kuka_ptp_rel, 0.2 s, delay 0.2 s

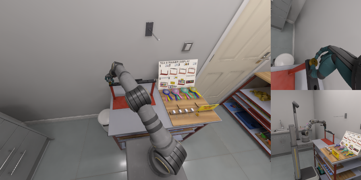R joints -35 44 -24 63 42 46 -44, 599 275 1042, 1 0 -100, 71 71 0, 11, tips 15 22 91, 18 55 92, 5 36 57. Torso joints 582. Base. Head -8 47. Camera 19 148 1554, 67 -9 -73, -14 -99 0

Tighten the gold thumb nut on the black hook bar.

PTP_REL {A1 -4.57, A2 0.24, A3 -4.81, A4 1.39, A5 -3.00, A6 -1.69, A7 10.50}
GRIP(0.0)
SET_thumb({thumb_x 0.1, thumb_y 0.6, thumb_z -0.9})
